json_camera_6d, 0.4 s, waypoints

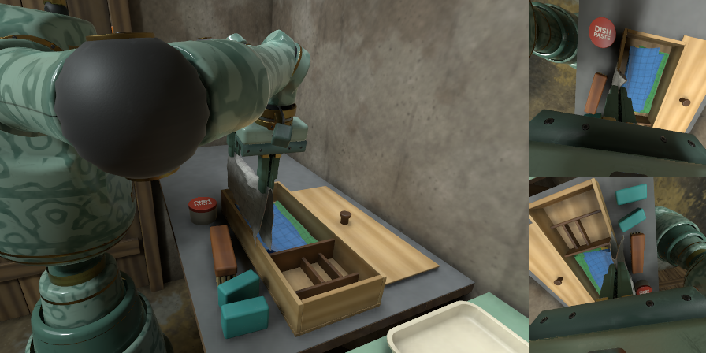R 2 15 548, -9 86 50, -94 10 -33, 3. L -73 -61 722, -8 86 50, 93 -12 34, 2. Base. Camera 1263, 3 -92 -39
{"right": {"position": [0.002, 0.015, 0.548], "rotation": [0.334, 0.502, -0.797, -0.938, 0.097, -0.332], "gripper": 0.003}, "left": {"position": [-0.073, -0.061, 0.722], "rotation": [-0.353, -0.490, 0.797, 0.933, -0.115, 0.342], "gripper": 0.002}, "base": [0.000, 0.000, 0.000]}

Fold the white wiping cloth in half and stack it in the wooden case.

{"right": {"position": [0.009, 0.006, 0.573], "rotation": [0.356, 0.500, -0.789, -0.930, 0.105, -0.353], "gripper": 0.005}, "left": {"position": [-0.070, -0.071, 0.744], "rotation": [-0.373, -0.495, 0.785, 0.924, -0.122, 0.362], "gripper": 0.004}, "base": [0.000, 0.000, 0.000]}
